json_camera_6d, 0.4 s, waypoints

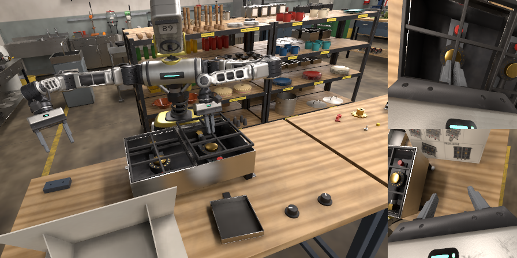R -480 55 844, 43 90 2, -76 37 -54, 71. L 71 4 1001, 16 96 21, -94 21 -25, 8. Base. Camera 689, -6 -87 -50
{"right": {"position": [-0.480, 0.055, 0.844], "rotation": [0.494, -0.216, -0.842, -0.757, 0.370, -0.539], "gripper": 0.071}, "left": {"position": [0.071, 0.004, 1.001], "rotation": [0.288, 0.161, -0.944, -0.944, 0.211, -0.252], "gripper": 0.008}, "base": [0.000, 0.000, 0.000]}

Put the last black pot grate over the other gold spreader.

{"right": {"position": [-0.480, 0.054, 0.845], "rotation": [0.494, -0.216, -0.842, -0.757, 0.370, -0.539], "gripper": 0.071}, "left": {"position": [0.072, 0.021, 1.012], "rotation": [0.287, 0.158, -0.945, -0.945, 0.211, -0.252], "gripper": 0.000}, "base": [0.000, 0.000, 0.000]}
